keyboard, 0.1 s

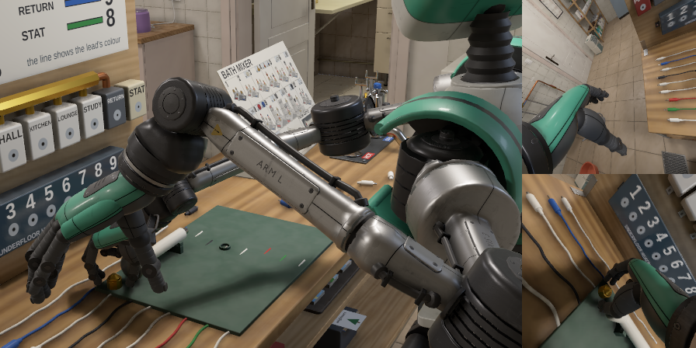R -262 622 1091, -8 98 19, -99 -10 13, 40, tips 15 19 125, 23 74 126, 6 74 125, -10 40 66, -22 39 60. L -169 375 649, -1 100 0, 100 1 -1, 96, tips 15 12 123, 21 -106 124, 4 -106 125, -13 -107 122, -28 -104 102. Base. Camera 648, 0 36 93, 100 0 0

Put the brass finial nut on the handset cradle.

R> x5 thumb 0 5 0 index 0 -4 0 middle 0 -3 0
